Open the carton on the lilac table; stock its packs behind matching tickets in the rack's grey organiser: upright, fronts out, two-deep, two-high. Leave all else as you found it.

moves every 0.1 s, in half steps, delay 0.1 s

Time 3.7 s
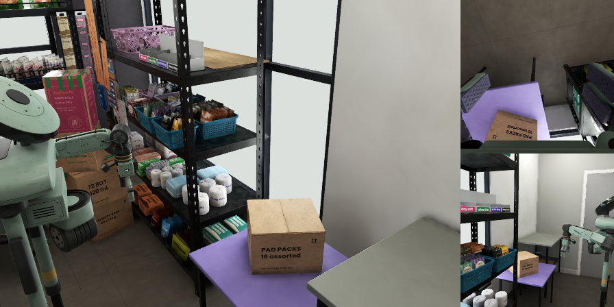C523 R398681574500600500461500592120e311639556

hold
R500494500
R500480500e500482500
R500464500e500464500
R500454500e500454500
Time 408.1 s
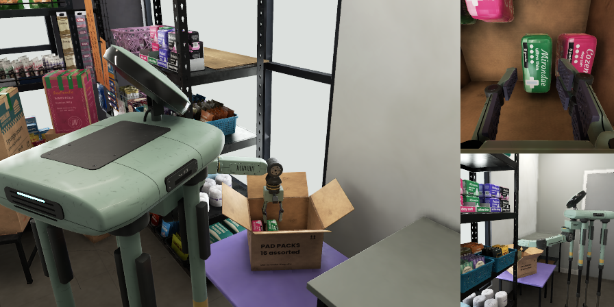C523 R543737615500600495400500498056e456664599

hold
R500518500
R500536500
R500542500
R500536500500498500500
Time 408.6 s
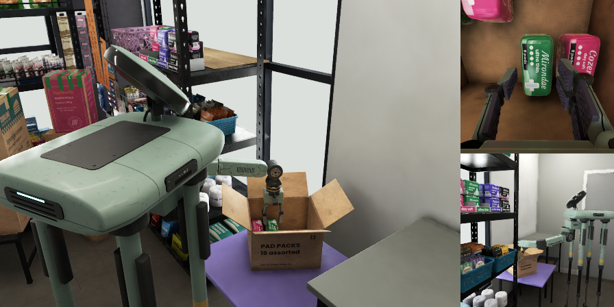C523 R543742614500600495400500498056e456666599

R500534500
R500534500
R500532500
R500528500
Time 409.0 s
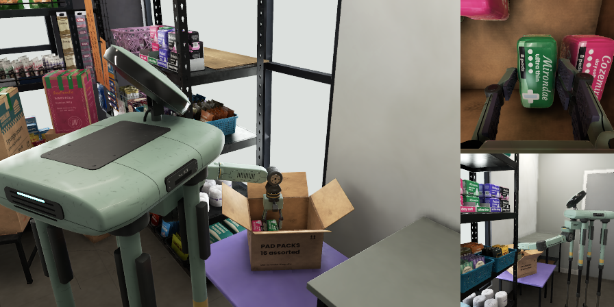C523 R543749614500600495400500497056e457670598

R500518500
hold
hold
hold
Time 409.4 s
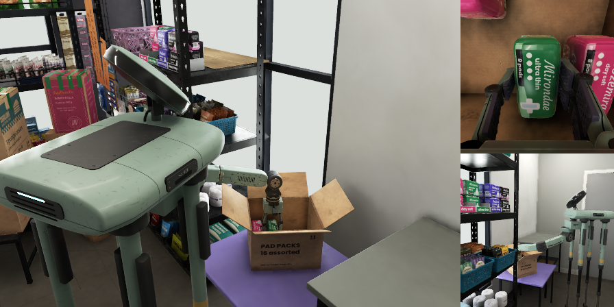C523 R543752614500600495400500497056e457671598

R500500500500500500488
hold
hold
hold
hold
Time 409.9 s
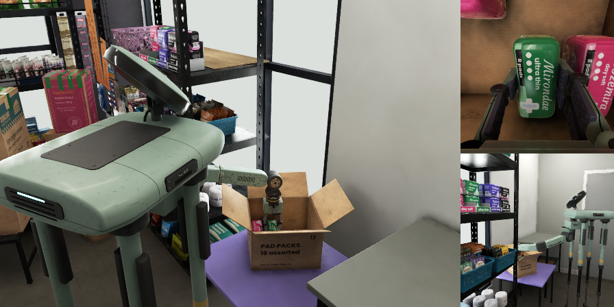C523 R543752615500600495400500497045e457671598

hold
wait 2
R500486500e494500499
R500462500
R500436500
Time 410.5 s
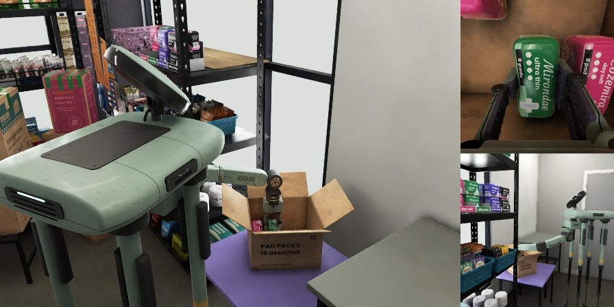C523 R543749614500600495400500497045e457670598

R500414500
R500402500
R499394502
R500392500
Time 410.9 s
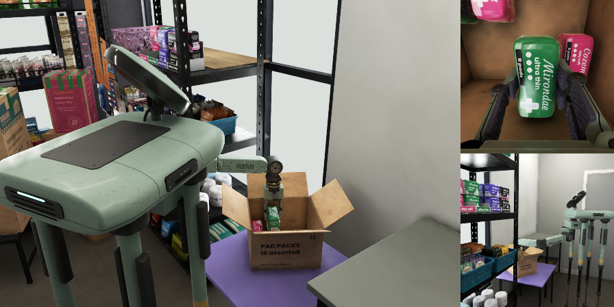C523 R543729614500600495400500497045e455660599

R500386500
R501388498
R500390500
R502390501
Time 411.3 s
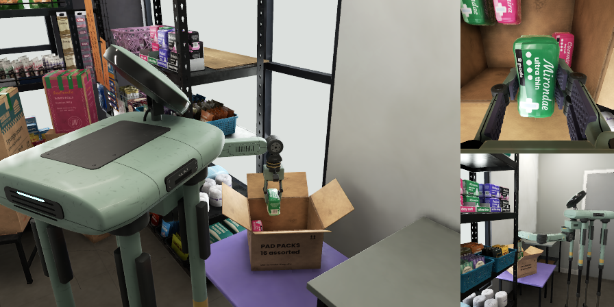C523 R543708614500600495400500497045e454650599

R501392498
R508404484500492500500
R519434463500478500500e518470496
R528462447499468502500
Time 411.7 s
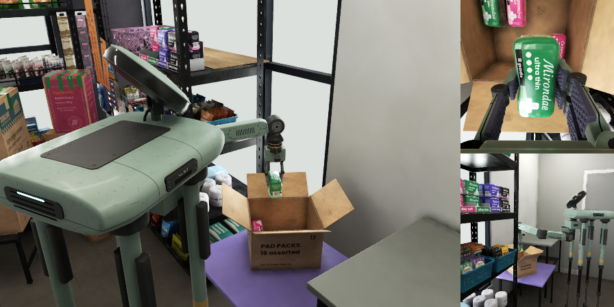C523 R545685611501600495401500490045e457638598

R531484440499464502500
R532494438500462500500
R531498435498462499500
R531498435498462499500
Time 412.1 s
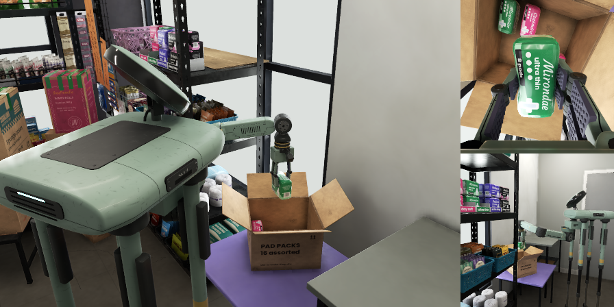C523 R552683597502600495407500463045e461635598

R532498438500462500500
R532496438500462500500
R531496440500464500500
R532496438498462499500
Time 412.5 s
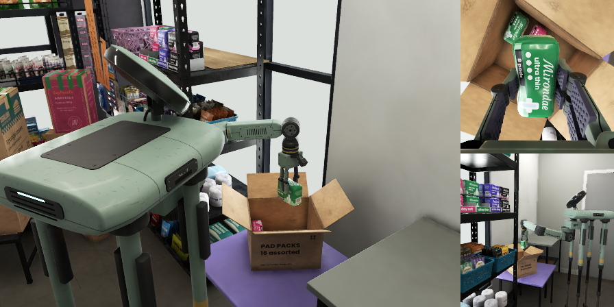C523 R559682584503600496421500439045e468631596

R530498437498462499500
R531496435500462500500
R532496438500462500500
R532496438500462500500
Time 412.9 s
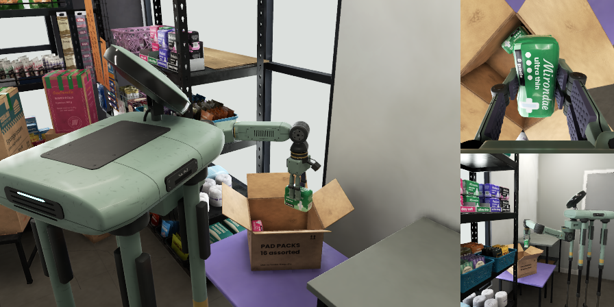C523 R565681572504600497438500421045e473629595

R532498438500462500500
R531496435500462500500
R530496437499462497500
R532496438499462497500
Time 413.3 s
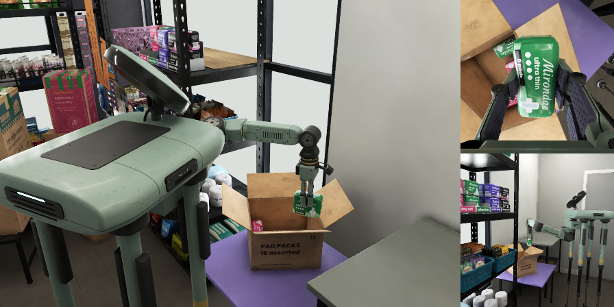C523 R571681558504600498462500407045e483624591

R532496438500462500500e552504482
R532496438500464500500e556518484
R532498438498464499500
R530496437498462499500
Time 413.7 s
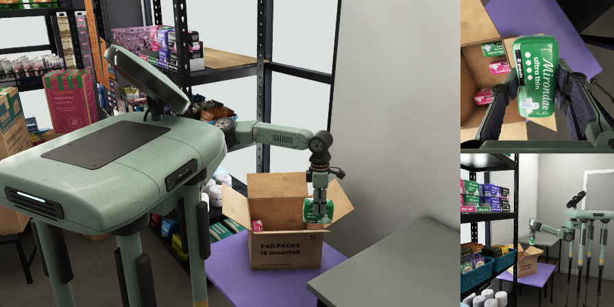C523 R578680545505600499489500401045e493624587

R530496437500462500500e551488468
R529496439500462500500e553508471
R532496438500462500500e554514469
R533498436501462498500
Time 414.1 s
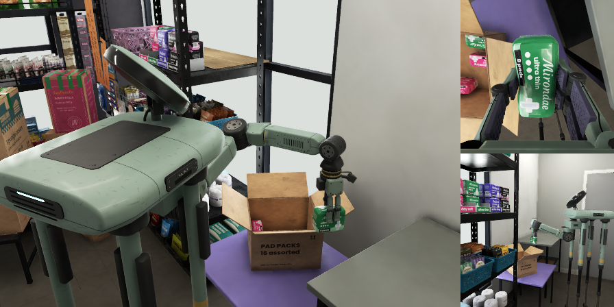C523 R585679532505600500518500402045e504623581

R532496438501462498500
R530496437498462499500
R530498437498462499500
R533498436500462500500
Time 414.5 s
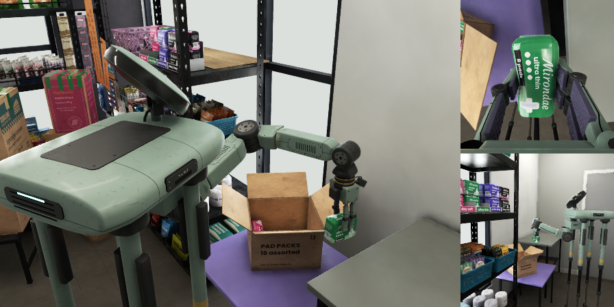C523 R592679518505600502544499410045e515622572

R533496436500462500500
R530498437500464500500
R530500437501464498500
R530500437501462498500
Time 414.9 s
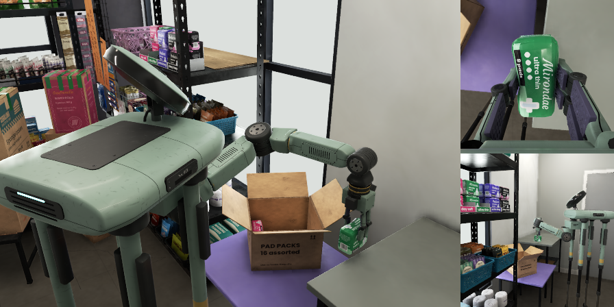C523 R599679505504600503567500426045e525620560

R530498437498462499500
R532498438498464499500
R531500440501464498500
R525512448501468498500
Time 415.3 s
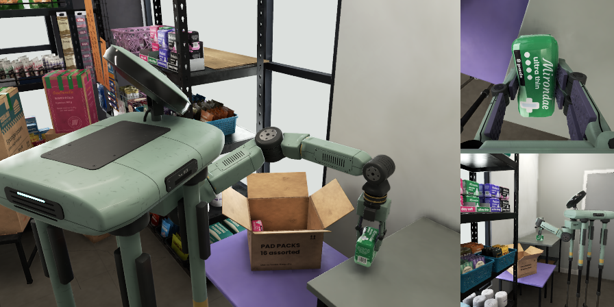C523 R605679491503600504585500448045e533620547

R516530465500480500500
R510538485498490499500
R505534496
R500522500
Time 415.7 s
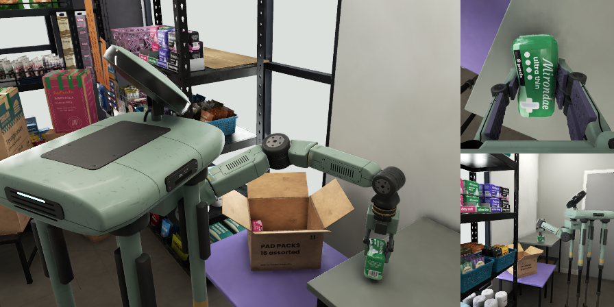C523 R609685485502600505592500460045e537623539

hold
hold
hold
hold
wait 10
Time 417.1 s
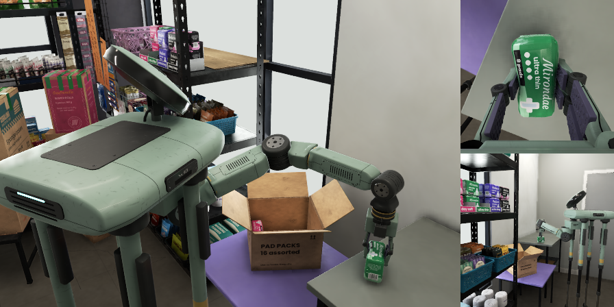C523 R608687485503600504592499460045e538624540

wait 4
R500500500502500501509
hold
R500500500500500500500
hold
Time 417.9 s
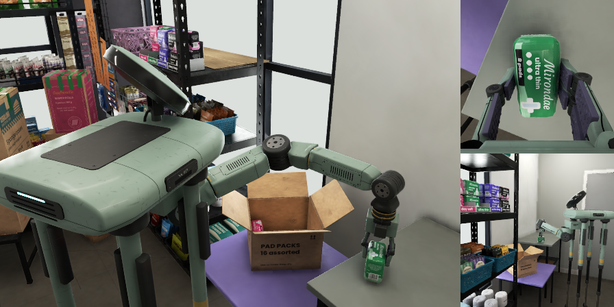C523 R608687485502600505592500460054e538624540

hold
hold
R500498500
R500476500
R500448500
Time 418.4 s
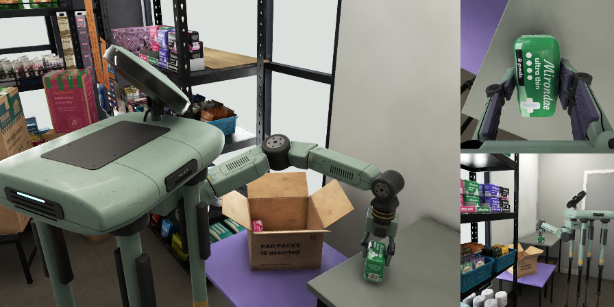C523 R608686485502600505592500460054e538624540

R496432507500506500500
R493434521503516499500
R489460535503526499500
R484492544503532499500
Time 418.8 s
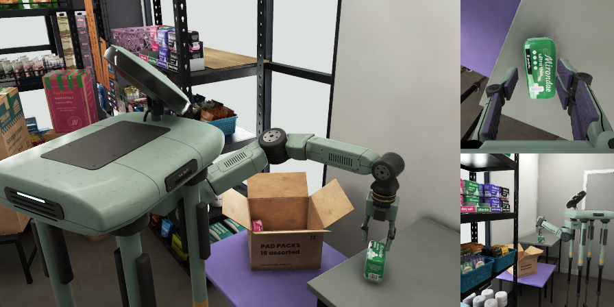C523 R608673488503600505588500453054e535619540

R483510550503536499500e484516553
R483512550504538500500e486528553
R483514550504538500500e483524550
R483512550503536499500e478514547
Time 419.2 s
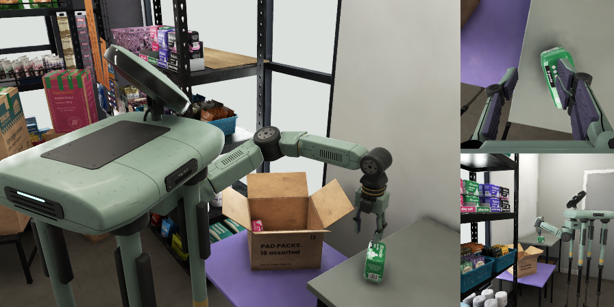C523 R603675499506600507570501428054e531622553

R483512550503536499500
R484510548504536500500
R484512548504536500500
R483512550504538497500
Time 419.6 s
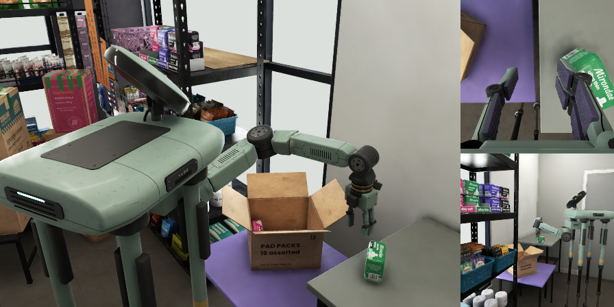C523 R600676508508599508551502414054e526623560

R483512550504538497500
R483512550504536500500
R484512548504536500500
R484512548503536499500
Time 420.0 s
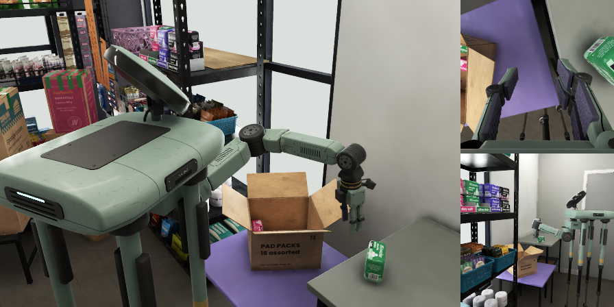C523 R597679519511599508526504403054e519625569

R483510550503536499500
R483510550503538499500
R484512548503538499500
R484512548503536499500
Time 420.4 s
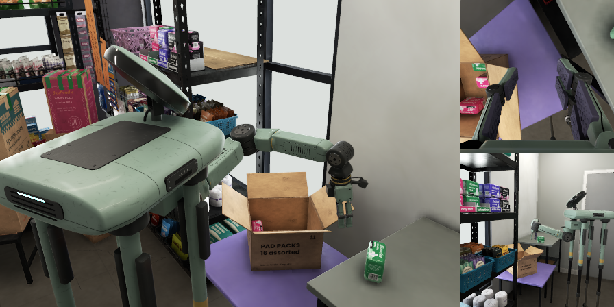C523 R593681530515599506498506400054e512627577

R484512548504536497500
R483510550504536497500
R483510550502536496500
R484512548499538497500
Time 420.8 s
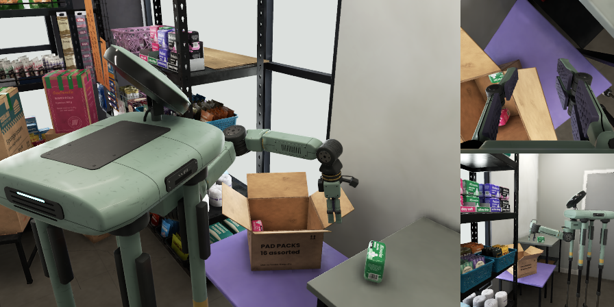C523 R590684540518598504472509404054e503631584

R483512550499538497500
R484512548499536497500
R484512548500536496500
R482512547500538496500
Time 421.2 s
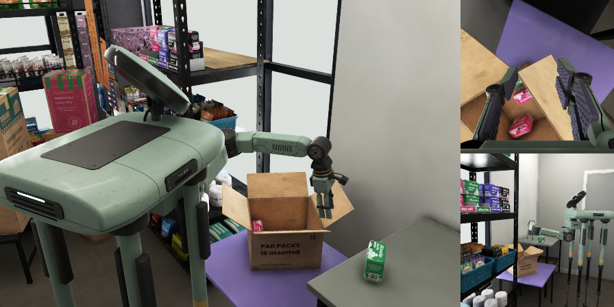C523 R586686550520598498447509416054e494636590

R482512547499538497500
R481512549499536497500
R483512550500536496500
R484510548500536496500
